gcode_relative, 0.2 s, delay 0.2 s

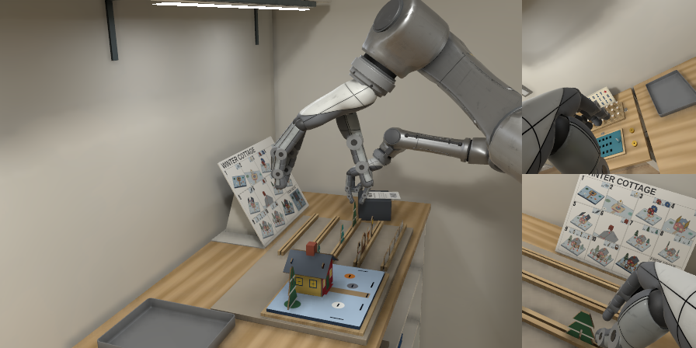R 501 -669 907, 10 32 -94, 96 -27 1, 5, tips 16 36 134, 17 65 136, 7 47 80, -11 44 71. L 589 250 1249, 0 0 -100, -100 0 0, 104, tips 9 10 133, 25 -112 135, 6 -113 135, -11 -113 131. Base. Camera 575 996 1465, 14 -95 -27, -99 -13 -3

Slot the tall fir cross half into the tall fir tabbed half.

T1 G91 G1 X1.4 Y5.8 Z-16.9 A0.0 B0.0 C0.0 S2.6
T1 M100 (thumb) 0.2 1.9 -0.1
T1 M100 (index) 0.1 -1.4 0.0
